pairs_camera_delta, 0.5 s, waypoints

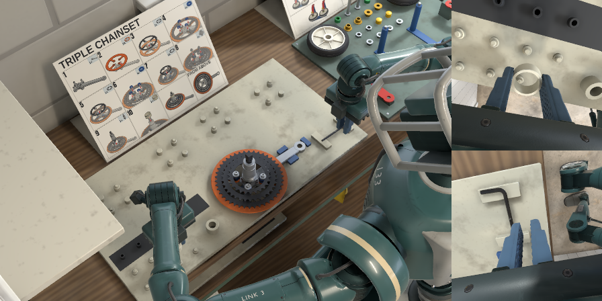R 304 -62 1599, 5 58 81, 67 58 -46, 12. L -121 218 1434, 3 59 81, 76 -54 37, 35. Base. Camera 1347, -4 -58 -81

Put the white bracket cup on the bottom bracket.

R: position x=+0 y=+0 z=+0 | L: position x=+114 y=-152 z=+7 rotation rx=+0.0 ry=-4.6 rz=-6.2 grip=-35 | base forward=+0 left=+0 turn_left=+0.0
